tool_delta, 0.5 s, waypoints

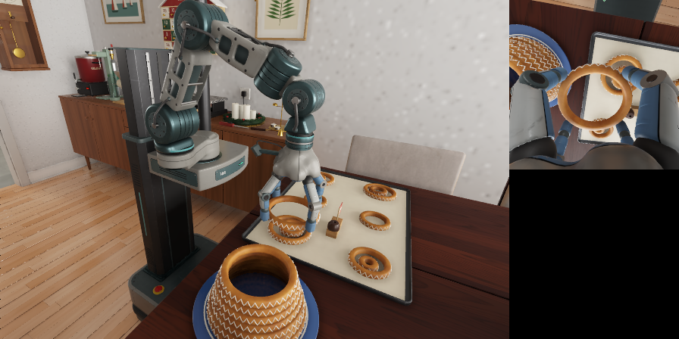R 103 341 533, 0 100 0, 90 0 43, 128, tips 0 -72 158, 75 0 157, 0 75 157, -74 0 158. Base. Camera 478, 2 41 91, 100 -4 0

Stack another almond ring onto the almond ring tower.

R411392484500500500485t500505500i492500501m500491501r508500501 B500500500
